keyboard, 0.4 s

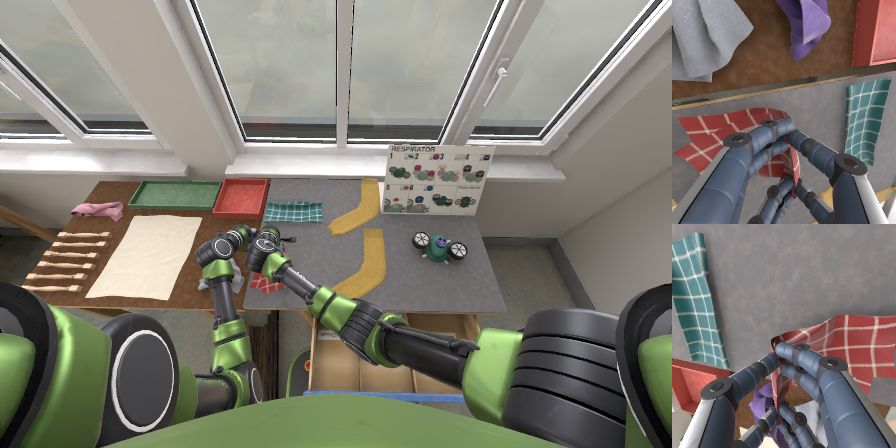R -217 799 412, -2 96 27, 8 27 -96, 0, tips 0 -12 144, 12 0 145, -12 1 145. L -304 798 416, 7 96 27, 23 -28 93, 0, tips 0 11 143, 12 2 146, -12 -1 145. Base. Head 0 57. Camera 1651, 0 84 54, 100 0 0

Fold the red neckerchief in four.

R> d1 f24 w30 i3 L> d1 f24 w31 i3 l1
